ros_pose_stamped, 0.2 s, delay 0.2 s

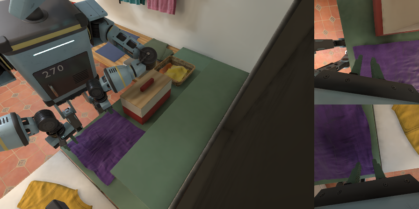R 338 -181 73, 11 5 -99, 17 -99 -3, 34. L 274 83 60, 3 16 -99, 98 -20 0, 25. Base. Camera 872 -122 817, -44 45 -78, 70 71 1
right_pose: {position: {x: 0.3377, y: -0.1815, z: 0.0731}, orientation: {x: -0.995, y: -0.084, z: -0.059, w: 0.018}}
right_gripper: {position: 0.0337}
left_pose: {position: {x: 0.2737, y: 0.0830, z: 0.0600}, orientation: {x: -0.772, y: -0.630, z: -0.061, w: 0.053}}
left_gripper: {position: 0.0250}
base: {forward: 0.0000, left: 0.0000, turn_left: 0.000}

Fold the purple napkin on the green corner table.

right_pose: {position: {x: 0.3537, y: -0.1754, z: 0.0750}, orientation: {x: -0.997, y: 0.059, z: -0.049, w: 0.013}}
right_gripper: {position: 0.0398}
left_pose: {position: {x: 0.2941, y: 0.0743, z: 0.0691}, orientation: {x: -0.754, y: -0.653, z: -0.045, w: 0.041}}
left_gripper: {position: 0.0325}
base: {forward: 0.0000, left: -0.0001, turn_left: 0.000}
